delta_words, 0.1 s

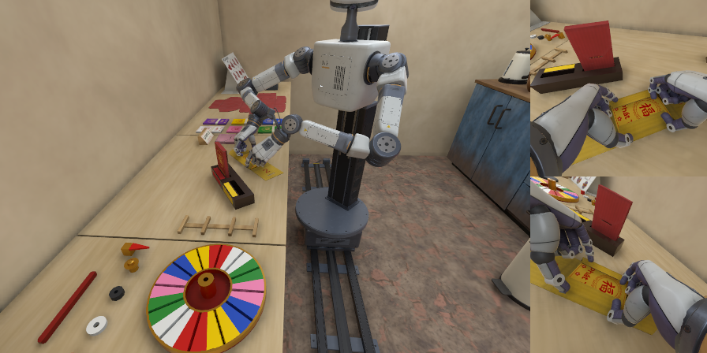R -102 519 979, 3 95 -32, -80 -17 -57, 19, tips 17 24 104, 17 71 108, 6 43 73, -10 40 65, -21 39 59. L -50 502 905, -24 86 45, 81 -8 59, 48, tips 15 -6 124, 16 -95 125, 6 -44 73, -10 -41 65, -21 -39 59. Base. Camera 525, -2 54 84, 100 4 0

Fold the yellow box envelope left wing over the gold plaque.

R left 2 down 7 near 1 tipnear 1 tipleft 1 open 1t499499503i500501500m500500501r500500500l500500500 L right 1 down 3 away 3 tipaway 1 tipright 2 open 1t500504500i499506501m500500501r500500501l500500501 B500500500
